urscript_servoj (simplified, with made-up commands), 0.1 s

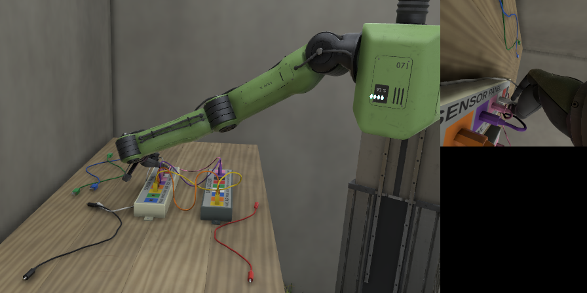R joints 8 56 39 -102 47, 111 -703 78, -84 25 -49, -29 -96 2, 1, tips 14 37 123, 15 62 125, 7 43 72, -10 41 62. Torso joints 778. Base. Camera 1104 293 543, -77 -58 -27, -62 79 4
servoj([0.1413, 0.9739, 0.6766, -1.7718, 0.8212])
rq_move(253)
set_thumb([0.014, 0.037, 0.123])
set_index([0.015, 0.062, 0.125])
set_middle([0.007, 0.043, 0.072])
set_ring([-0.010, 0.041, 0.062])
set_torso([0.778])
set_base([0.000, 0.000, 0.0000])

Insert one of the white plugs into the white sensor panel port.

servoj([0.1506, 0.9719, 0.6647, -1.7674, 0.8159])
rq_move(199)
set_thumb([0.016, 0.020, 0.125])
set_index([0.015, 0.070, 0.125])
set_middle([0.007, 0.044, 0.074])
set_ring([-0.010, 0.041, 0.066])
set_base([0.000, 0.000, -0.0001])
